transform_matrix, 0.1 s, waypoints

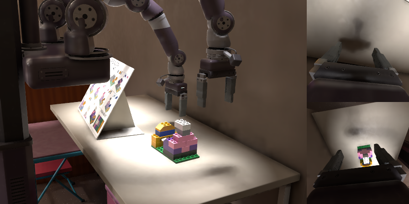R 390 -348 225, 0 0 -100, -100 -3 0, 94. L 503 39 72, 0 0 -100, -2 100 0, 94. Base. Camera -232 -1086 481, 47 84 -27, 88 -48 2
right matrix: 0.029 -1.000 0.005 0.390 -1.000 -0.029 -0.001 -0.348 0.001 -0.005 -1.000 0.225; gripper: 0.094
left matrix: -1.000 -0.024 0.005 0.503 -0.024 1.000 -0.002 0.039 -0.005 -0.002 -1.000 0.072; gripper: 0.094
base: 0.000 0.000 0.000

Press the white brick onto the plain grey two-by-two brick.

done
